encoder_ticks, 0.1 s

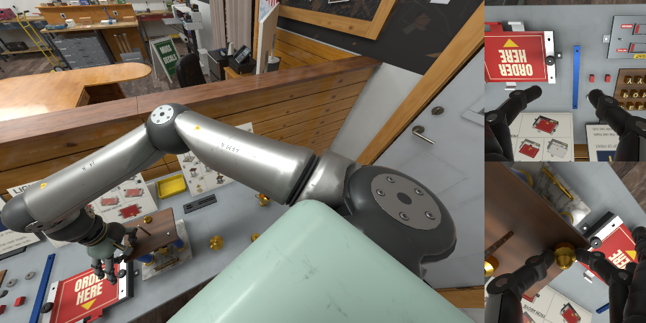R joints 93 -16 -108 73 -73 9 56, 457 158 196, -1 0 -100, -55 84 0, 21, tips 0 -21 145, 23 81 144, 0 18 146, -23 82 143. L joints 116 64 -128 87 -76 11 1, 514 500 262, 0 0 -100, 33 94 0, 55, tips 0 37 144, 23 -102 129, 0 -36 147, -23 -103 129. Torso joints 911. Base. Camera 118 -45 785, 51 -42 -75, -63 -77 0
3111,1869,820,2878,1220,2148,2689,21,0,-21,145,23,81,144,0,18,146,-23,82,143,3365,2780,595,3043,1179,2178,2064,55,0,37,144,23,-102,129,0,-36,147,-23,-103,129,911,0,0,2048

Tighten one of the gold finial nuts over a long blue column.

3111,1870,822,2880,1221,2147,3020,7,0,-10,141,23,77,145,0,2,140,-23,78,145,3365,2781,595,3044,1179,2178,2064,56,0,38,145,23,-101,130,0,-36,147,-23,-102,129,911,0,0,2048
